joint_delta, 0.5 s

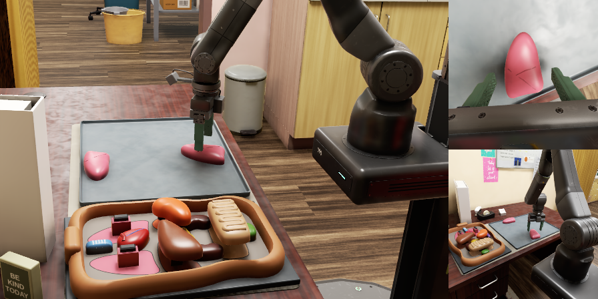R joints 17 46 104 0 30 10, 437 -184 807, 1 0 -100, -45 -89 0, 84. Torso joints 451. Camera 750 1120 1401, -25 -87 -42, -97 25 5

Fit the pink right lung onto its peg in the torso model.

R500528491506488495500
